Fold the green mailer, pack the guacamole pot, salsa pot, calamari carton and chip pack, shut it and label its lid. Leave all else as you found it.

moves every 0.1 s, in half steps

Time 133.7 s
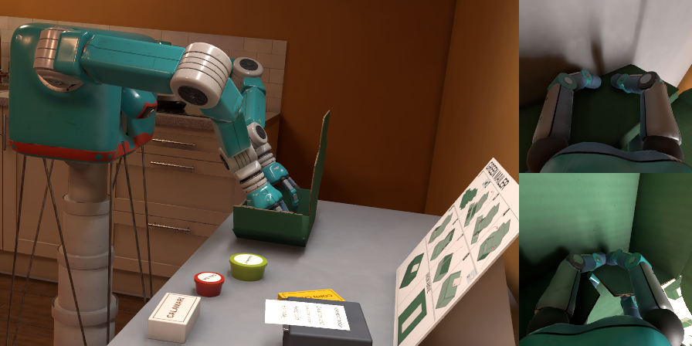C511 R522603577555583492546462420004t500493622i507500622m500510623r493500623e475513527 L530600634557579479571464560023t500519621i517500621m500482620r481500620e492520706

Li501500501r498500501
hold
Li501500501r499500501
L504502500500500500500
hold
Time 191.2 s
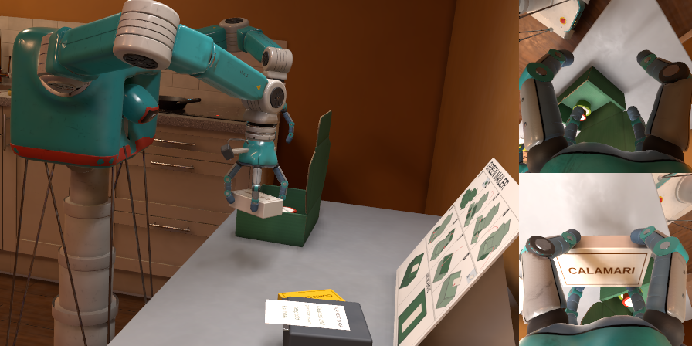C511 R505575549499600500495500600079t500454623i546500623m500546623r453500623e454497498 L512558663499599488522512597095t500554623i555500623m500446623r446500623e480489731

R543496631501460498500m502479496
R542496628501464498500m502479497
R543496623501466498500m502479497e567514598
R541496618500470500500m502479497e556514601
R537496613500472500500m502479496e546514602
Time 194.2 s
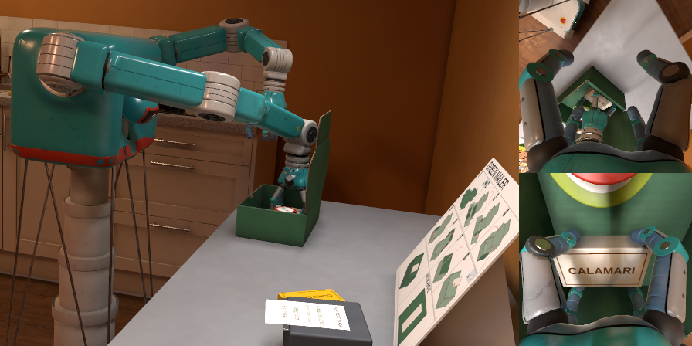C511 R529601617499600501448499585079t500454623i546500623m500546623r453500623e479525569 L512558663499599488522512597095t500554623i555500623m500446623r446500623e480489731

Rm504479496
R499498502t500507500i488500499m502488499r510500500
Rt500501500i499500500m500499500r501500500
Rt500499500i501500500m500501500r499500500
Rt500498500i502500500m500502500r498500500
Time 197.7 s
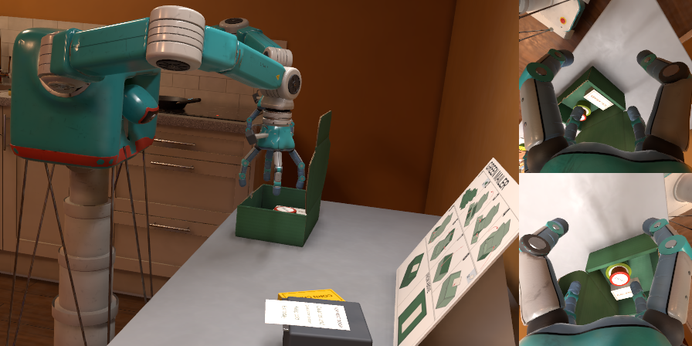C511 R511569558500600501488499599109t500439623i561500623m500561623r439500623e464497509 L512558663499599488522512597095t500554623i555500623m500446623r446500623e480489731

R466496389500524500500
R471496396499522502500
R477496405499520502500e447490457
R486498410500520500500
R498500413500520500500
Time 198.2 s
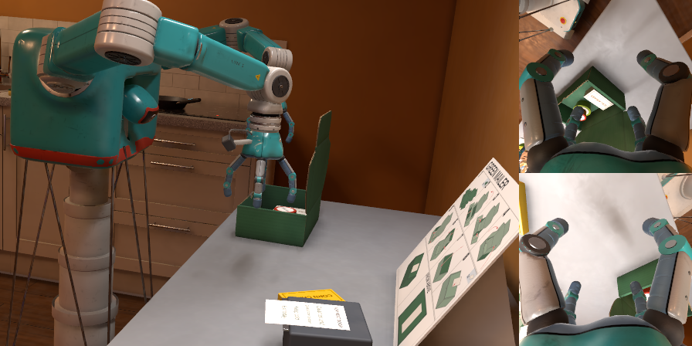C511 R506569531500600501509499600109t500439623i561500623m500561623r439500623e447496493 L512558663499599488522512597095t500554623i555500623m500446623r446500623e480489731

R510502408499520502500
R522504408500520500500
R533506410500520500500
R539506407500520500500
R545508408498520499500e523514512
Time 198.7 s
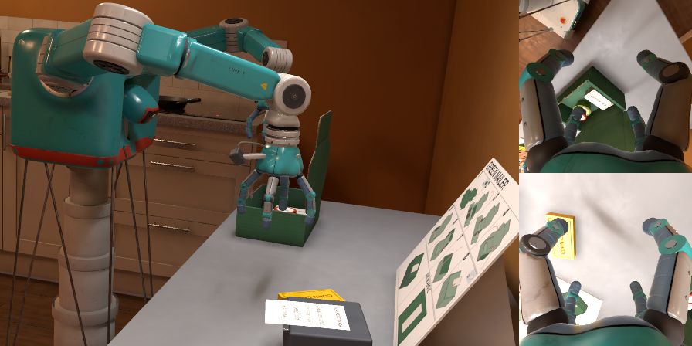C511 R514571505499600501528499596109t500439623i561500623m500561623r439500623e444500490 L512558663499599488522512597095t500554623i555500623m500446623r446500623e480489731

R550510409498520499500
R555508407498520499500
R542508425500516500500
R520502463
hold
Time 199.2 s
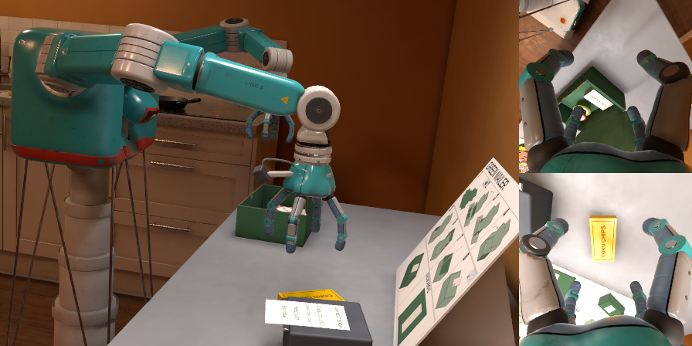C511 R525573488499600501540499592109t500439623i561500623m500561623r439500623e454506496 L512558663499599488522512597095t500554623i555500623m500446623r446500623e480489731

hold
hold
R512538503498500499500
R526574506
R524580507498500499500
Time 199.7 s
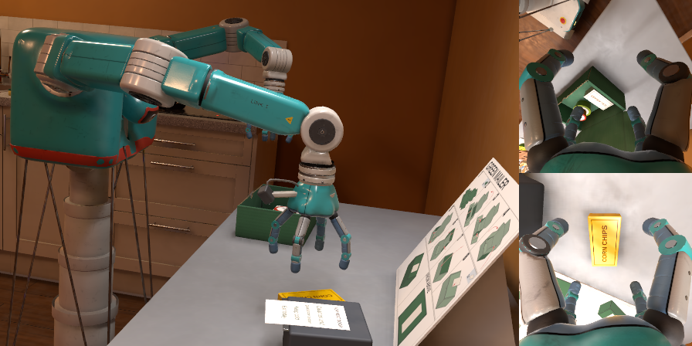C511 R529584489500600500540500592109t500439623i561500623m500561623r439500623e458512499 L512558663499599488522512597095t500554623i555500623m500446623r446500623e480489731

R516570505
R505558503498500499500
R500548500
R498540499
R498532499
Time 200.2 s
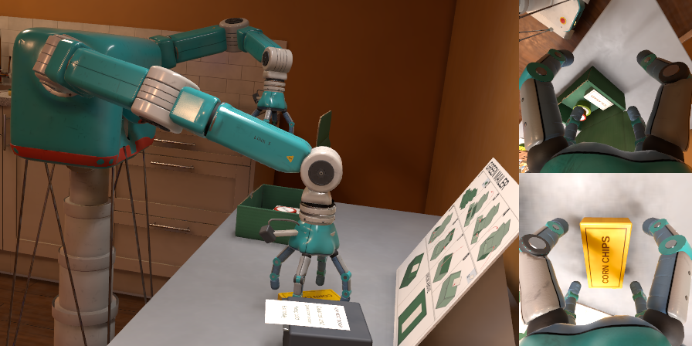C511 R530599489500600500540500592109t500439623i561500623m500561623r439500623e462523505 L512558663499599488522512597095t500554623i555500623m500446623r446500623e480489731

R499516502
hold
hold
hold
R498502499t500504500i496500500m500496500r503500500
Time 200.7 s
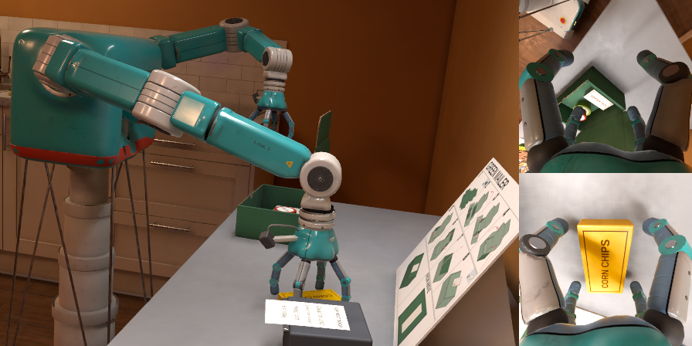C511 R530601489500600499540500592109t500439623i561500623m500561623r439500623e462524506 L512558663499599488522512597095t500554623i555500623m500446623r446500623e480489731

R498506499t500505500i495500500r504500500
R499506502m500495500
Ri495500500m500495500r504500500
R498498499t500502500i495500500m500495500r504500500
Ri495500500m500495500r504500500
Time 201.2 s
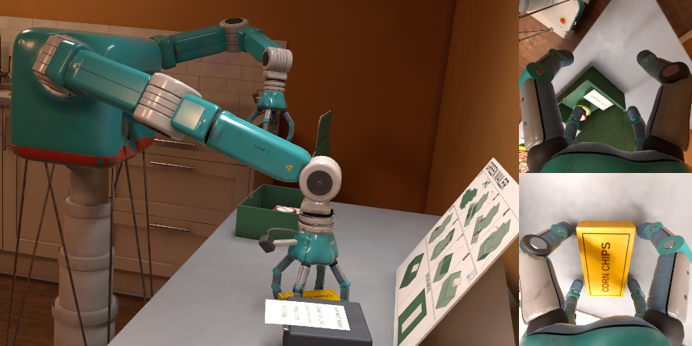C511 R530602489500600499540500592097t500445623i554500623m500554623r445500623e463526506 L512558663499599488522512597095t500554623i555500623m500446623r446500623e480489731

Rt500502500i495500500m500495500r504500500
Rt500503500i495500500m500495500r504500500
Rt500503500i495500500m500495500r504500500
Rt500504500i495500500m500495500r504500500
Rt500504500i495500500m500495500r505500500
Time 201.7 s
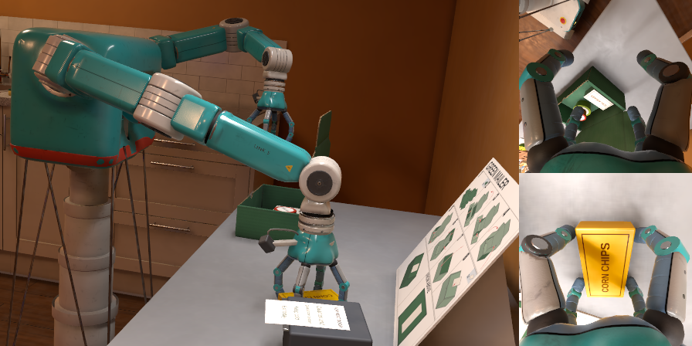C511 R530602489500600500540500592086t500449623i547500623m500547623r450500623e463526506 L512558663499599488522512597095t500554623i555500623m500446623r446500623e480489731

Rt500504500i495500500m500495500
Rt500503500i495500500m500495500r505500500
Rt500503500i499500500m500500499r499500500
Ri495500499m500495499r505500499
Rt500508500i487500498m500486498r514500499
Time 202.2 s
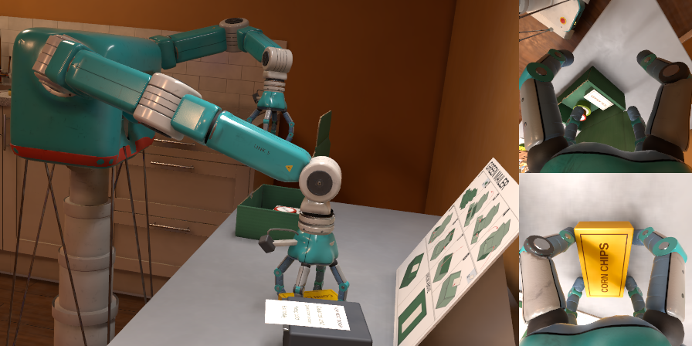C511 R530602489500600499540500592080t500451623i544500623m500545623r452500623e463526506 L512558663499599488522512597095t500554623i555500623m500446623r446500623e480489731

Rt500514499i479500496m500478497r523500497
Ri479500496r522500497
R499494502t500513498m500480496
R499480502502502501500e502484501
R499462502
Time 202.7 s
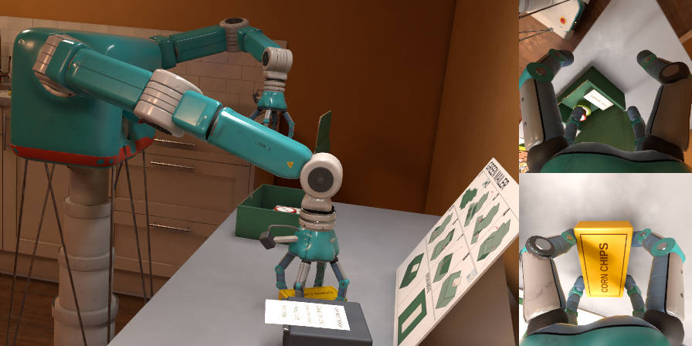C511 R530600489500600500540500591076t500454623i542500623m500542623r454500623e463524506 L512558663499599488522512597095t500554623i555500623m500446623r446500623e480489731

R497438501
R497418501
R497404501
R496402502
R491424511
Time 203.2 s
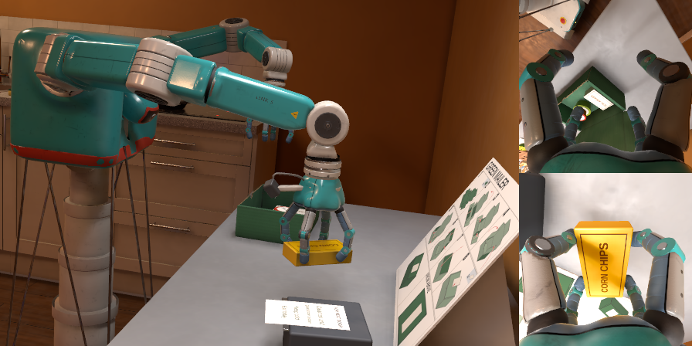C511 R530577490500600500541500591076t500454623i542500623m500542623r454500623e459511501 L512558663499599488522512597095t500554623i555500623m500446623r446500623e480489731

R482454522500502500500e478460482
R467472543500506500500
R451476571502510501500
R437480593502514501500
R432482606500516500500
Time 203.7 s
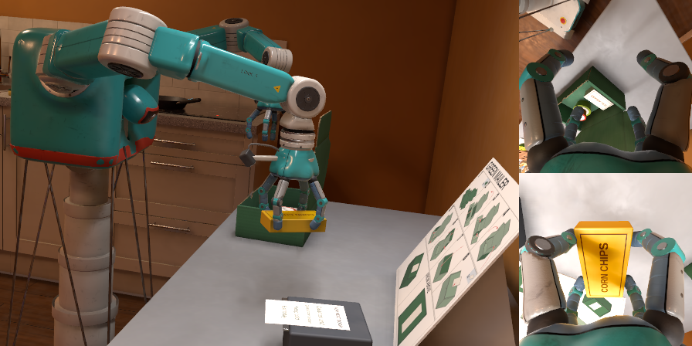C511 R518571508500600500549500587076t500454623i542500623m500542623r454500623e449501494 L512558663499599488522512597095t500554623i555500623m500446623r446500623e480489731

R434486619500516500500e474468489
R443488622502516501500e493470503
R460490618502516501500
R477494612502516501500
R499496604502516501500
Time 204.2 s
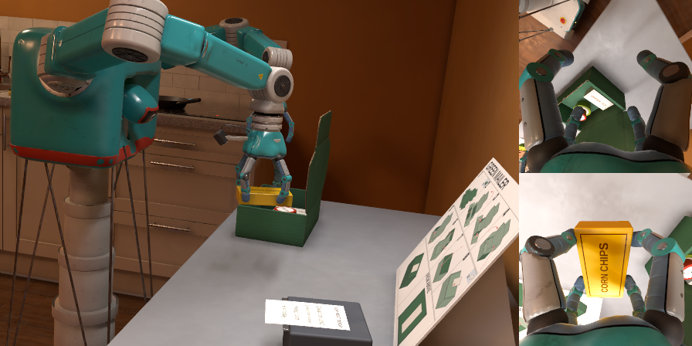C511 R506568539500600500561500579076t500454623i542500623m500542623r454500623e450494495 L512558663499599488522512597095t500554623i555500623m500446623r446500623e480489731

R516498598502516501500
R526498601502518501500
R530500606501518498500e563502570
R532502610501518498500e563500582
R534502611502518501500
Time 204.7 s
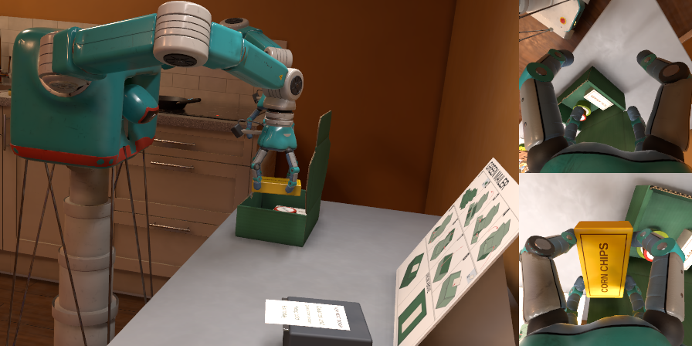C511 R514569568500600500574500567076t500454623i542500623m500542623r454500623e466495513 L512558663499599488522512597095t500554623i555500623m500446623r446500623e480489731

R535504614502518501500
R534506611501518498500
R531506607501516498500
R529508604500514500500i481499496m499481496e529518599
R525510594500512500500i481499496m499481496e521516597
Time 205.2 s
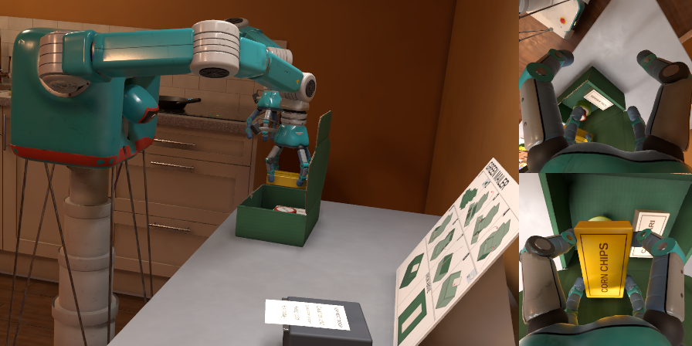C511 R524572598499600500584501555076t500454623i542500623m500542623r454500623e478501540 L512558663499599488522512597095t500554623i555500623m500446623r446500623e480489731

R523512586501510498500i481499496m499481496r521499496e516522591
R520516572501506498500i481499496m499481496r521499496e508524580
R514524562i481499496m499481496r521499496e505530573
R512544549i481499496m499481496
R507564535i481499496m499481496
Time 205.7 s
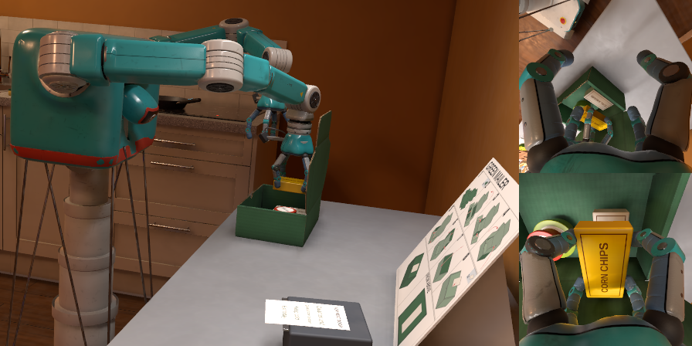C511 R528581616499600500585500552076t500454623i542500623m500542623r455500623e481509562 L512558663499599488522512597095t500554623i555500623m500446623r446500623e480489731

R504568516i481499496m498481496
R500564504i481499496m498481496
R500542500i481499496m498481496
R499520502i481499496m498481496r520499496
R497506501i481499496m498481496r520499496
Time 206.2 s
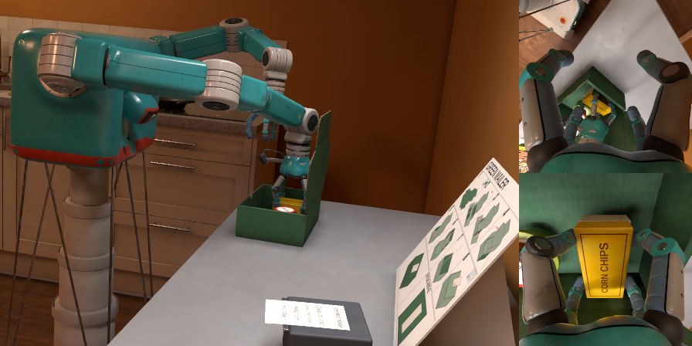C511 R529594617500600501585500552076t500454623i542500623m500542623r455500623e480519567 L512558663499599488522512597095t500554623i555500623m500446623r446500623e480489731

Ri481499496m498481496r520499497
R498502499500502500500i481499496m498480496r520499497
Ri481499496m498480496r520499497
Ri481499496m498480496r520499497
R498498499i481499496m498481496r520499497
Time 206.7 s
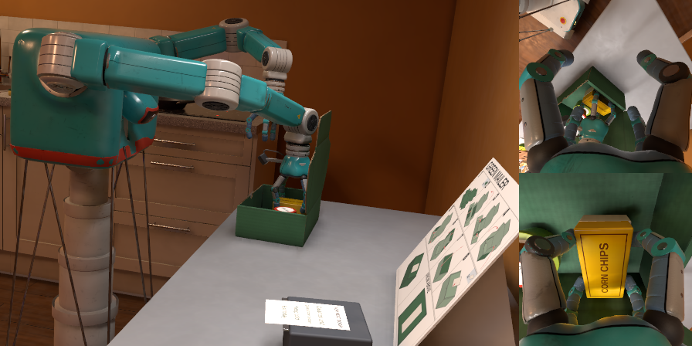C511 R529594617500600500586500552076t500454623i542500623m500542623r455500623e480519568 L512558663499599488522512597095t500554623i555500623m500446623r446500623e480489731

Ri481499496m498480496r520499497
Ri481499496m498480496r520499497
Ri481499496m498481496r520499497
R498496499500500500500i481499496m498481496r520499497
Ri481499496m498481496r520499497
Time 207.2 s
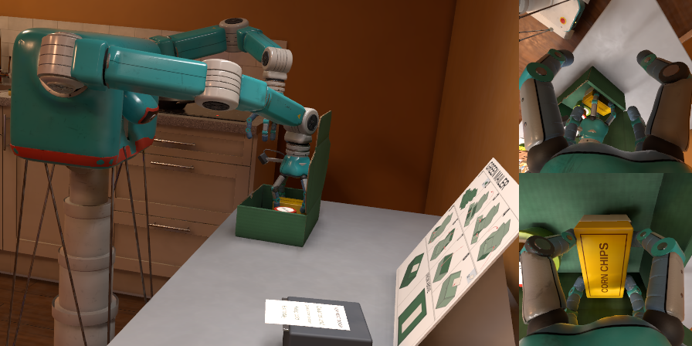C511 R529594617500600500586500552076t500454623i542500623m500542623r455500623e480519568 L512558663499599488522512597095t500554623i555500623m500446623r446500623e480489731

Ri481499496m498480496r520499497
Ri481499496m498481496r520499497
Ri482499497m498481497r519499498 Lt500498500i499500500m500501500r501500500
R499498502t500506500i491499499m499491499r509499499 Lt500489500i491500500m500510500r510500500
Rt500499500i501500500m500500501r501500500 Lt500487500i488500500m500513500r512500500
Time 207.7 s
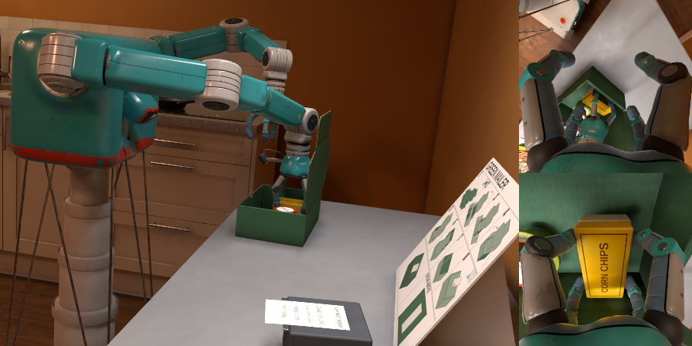C511 R529594617500600500586500552077t500453623i542500623m500543623r454500623e480519568 L512558663499599488522512597085t500549624i551500623m500450623r450500623e480489731

Rt500498500i502500500m500502500r499500500 Lt500490500i488500500m500512500r512500500
Rt500497500i503500500m500503500r498500500 Li488500500m500512500r512500500
Rt500497500i503500500m500503499r497500500 Lt500498500i488500500m500512500r512500500
Rt500492500i511500500m500511500r492500500 Lt500494500i488500500m500512500r512500500
Rt500492500i512500500m500512500r491500500 Lt500488500i489500500m500510500r511500500
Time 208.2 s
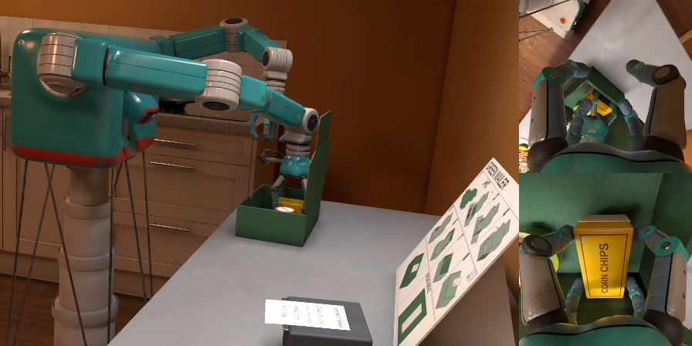C511 R529594617500600500586500552091t500446623i550500623m500550623r448500623e480519568 L512558663499599488522512597058t500539624i534500623m500467623r467500623e480489731

Rt500496500i508500500m500508500r494500500 Lt500488500i495500500m500505500r505500500
Rt500501500m500502500r498500500 Lt500494500i496500500m500504500r504500500
Rt500502500r501500500
Lt500494498i489500497m500510497r511500497
Lt500498500i498500500m500501500r502500500
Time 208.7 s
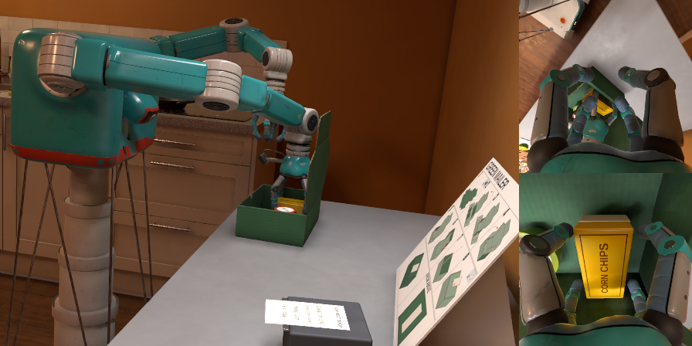C511 R529594617500600500586500552097t500445623i555500623m500555623r445500623e480519568 L512558663499599488522512597039t500528623i525500622m500475622r476500622e480489731

Lt500493498i492500498m500508498r508500498
Lt500501500i504500501m500496501r496500501
R498488499 Lt500501500r496500501
R497474498
R496460500 Lm500497501
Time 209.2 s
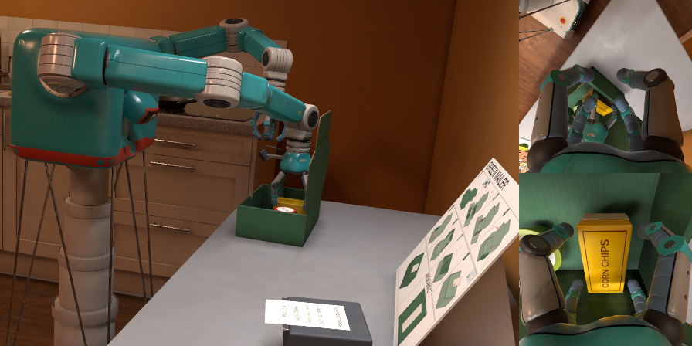C511 R529590617500600500586500551097t500445623i555500623m500555623r445500623e480518567 L512558663499599488522512597040t500527623i527500623m500473623r473500623e480489731

R497448501
R497440501
R498432499
R497430498500498500500 L513504470496492502500
R496434495501496498500e498456485 L537514427489478507500
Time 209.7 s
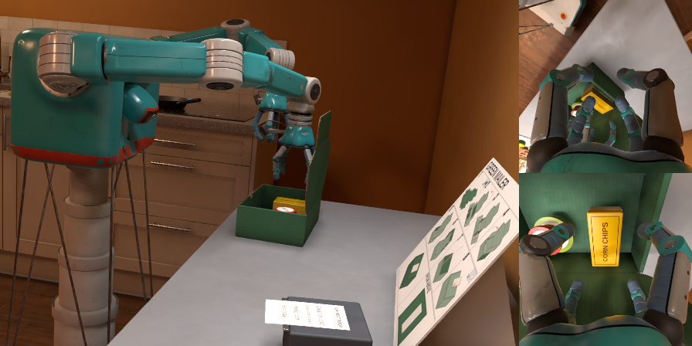C511 R528573617500600500585499552097t500445623i555500623m500555623r445500623e480508564 L515559658498599485517515597042t500527623i527500623m500472623r473500623e481490729

R494442483503488495500 L546522407484468511500
R491444464504478489500 L545528413485464514500
R482444448506464482500 L534532434485464514500
R477446433509452477500 L520536458482464515500
R474450422509444473500 L510540480480464518500
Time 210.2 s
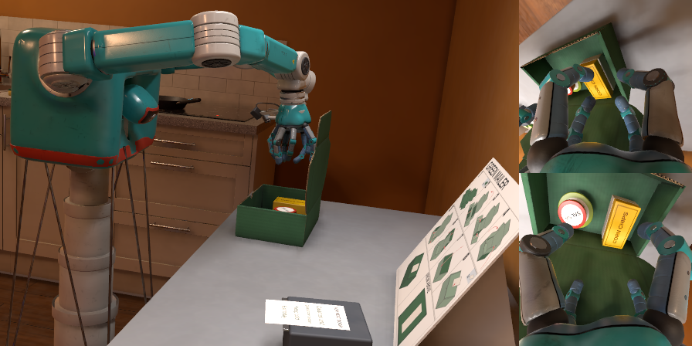C511 R525559604515598509563483576097t500445623i555500623m500555623r445500623e478496543 L525568639492594468480530593042t500527623i527500623m500472623r473500623e490501715

R471452413511434467500e451474359 L502544497479462520500e499540518
R470454410512428465500e433486355 L498550508478460522500e493544531
R469454404513424463500e421504360 L495556516475458527500e492556542
R471456408512424461500e409514371 L498544515480470521500
R473458412510428460500 L499516509492488509500
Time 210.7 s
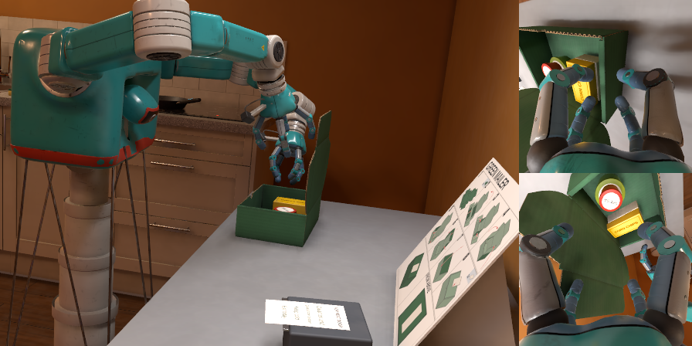C511 R518547579532587538491463592097t500445623i555500623m500555623r445500623e459494504 L525581641487584447446538575042t500527623i527500623m500472623r473500623e488514722

R477460421509434461500
R482460433509442466500
R487460452507454469500
R492462470506466471500
R508462491506474474500
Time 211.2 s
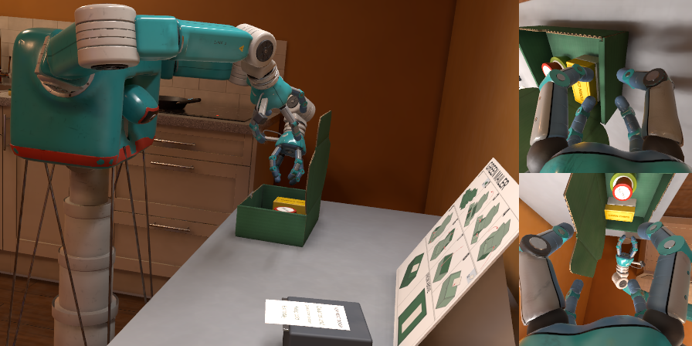C511 R515536566535572560441467574097t500445623i555500623m500555623r445500623e440499488 L525581641487584447446538575042t500527623i527500623m500472623r473500623e488514723

R533462511507482476500 L498498499
R558466528507486476500
R579466540508488475500e557518534
R564474533507492481500e545512529
R526486515
